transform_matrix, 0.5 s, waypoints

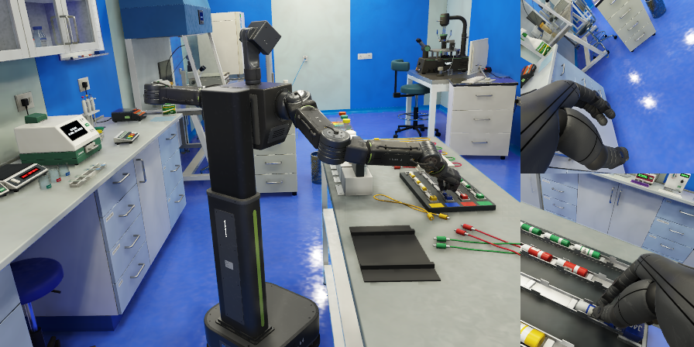R 223 -698 49, 35 29 -89, 64 -77 0, 0, tips 13 33 105, 14 43 105, 5 37 62, -8 34 56, -18 33 50. L 280 532 135, 0 1 -100, -67 -74 0, 36, tips 13 -15 105, 20 -64 105, 6 -64 105, -8 -34 55, -18 -33 50. Base. Camera -1220 -1184 614, 69 64 -32, 66 -75 -6
right matrix: 0.683 0.638 0.355 0.223 0.567 -0.770 0.293 -0.698 0.460 0.001 -0.888 0.049; gripper: 0.000; thumb: 0.013 0.033 0.105; index: 0.014 0.043 0.105; middle: 0.005 0.037 0.062; ring: -0.008 0.034 0.056; little: -0.018 0.033 0.050
left matrix: 0.738 -0.675 -0.003 0.280 -0.675 -0.738 0.005 0.532 -0.006 -0.002 -1.000 0.135; gripper: 0.036; thumb: 0.013 -0.015 0.105; index: 0.020 -0.064 0.105; middle: 0.006 -0.064 0.105; ring: -0.008 -0.034 0.055; little: -0.018 -0.033 0.050
base: 0.000 0.000 0.000

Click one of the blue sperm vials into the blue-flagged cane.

right matrix: 0.698 0.638 0.324 0.226 0.580 -0.770 0.267 -0.695 0.420 0.001 -0.907 0.038; thumb: 0.013 0.039 0.103; index: 0.015 0.038 0.103; middle: 0.006 0.037 0.058; ring: -0.009 0.034 0.052; little: -0.018 0.033 0.048
left matrix: 0.737 -0.676 0.000 0.280 -0.676 -0.737 0.002 0.532 -0.001 -0.001 -1.000 0.135
